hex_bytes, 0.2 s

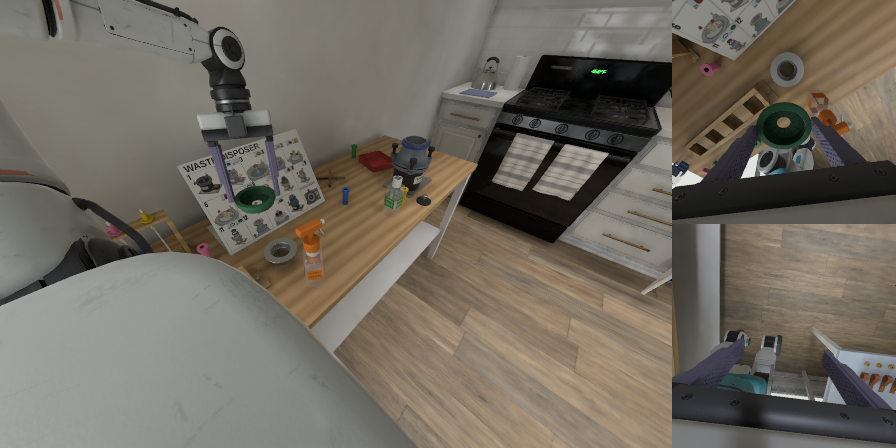R 315 210 -55, 0 100 0, 71 0 -71, 128. L -186 288 427, 6 96 -26, 96 1 27, 89. Base. Head 45 42. Camera 566, 0 67 74, 100 0 0

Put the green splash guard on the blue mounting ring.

8008008008008008000007C29F26CD800800800627800800800800800
